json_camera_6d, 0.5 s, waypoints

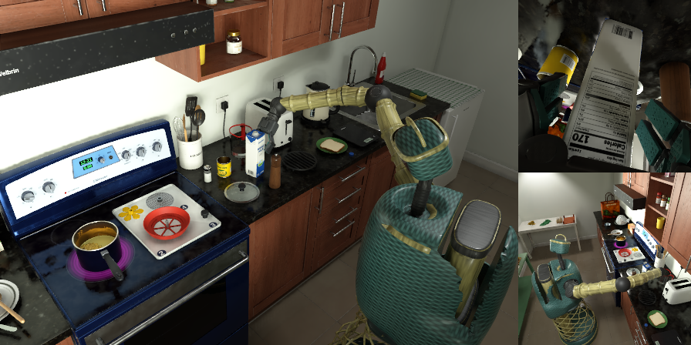R -7 -122 2102, -45 89 -11, 81 35 -48, 100. Base. Camera 1224, 2 -82 -57
{"arm": {"position": [-0.007, -0.122, 2.102], "rotation": [0.384, 0.302, 0.873, 0.807, 0.350, -0.476], "gripper": 0.100}, "base": [0.000, 0.000, 0.000]}

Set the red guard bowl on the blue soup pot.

{"arm": {"position": [0.035, -0.177, 2.115], "rotation": [0.384, 0.295, 0.875, 0.810, 0.347, -0.473], "gripper": 0.100}, "base": [0.000, 0.000, 0.000]}
